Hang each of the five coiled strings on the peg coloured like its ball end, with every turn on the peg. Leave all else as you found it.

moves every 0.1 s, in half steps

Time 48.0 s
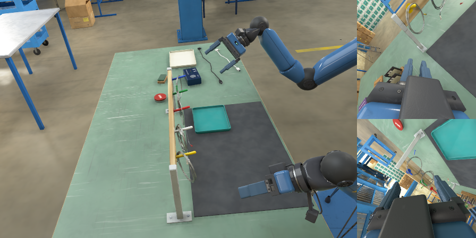C537 R519632520417550474555565448094e621661522 L525653369415550517550565558022e632675380

hold
hold
hold
hold
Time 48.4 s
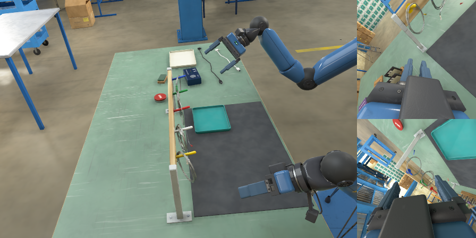C537 R519632520417550474556565448094e621661522 L525653369415550517550565558022e632675380

hold
hold
hold
hold
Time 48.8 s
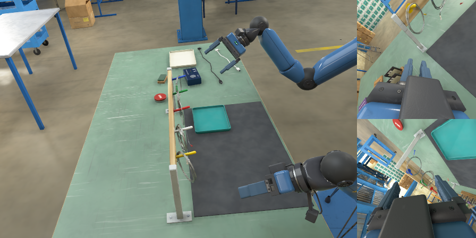C537 R519632520417550474556565448094e621661522 L525653369415550517550565558022e632675380

hold
hold
hold
hold
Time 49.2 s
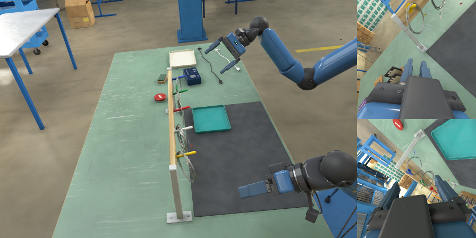C537 R519632520417550474556565448094e621661522 L525653369415550517550565558022e632675380

hold
hold
hold
hold
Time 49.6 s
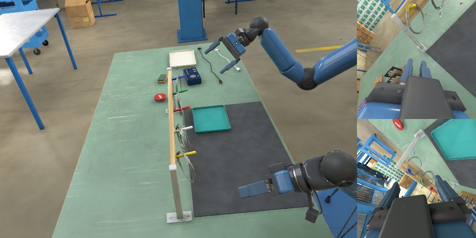C537 R519632520417550474556565448094e621661522 L525653369415550517550565558022e632675380

done
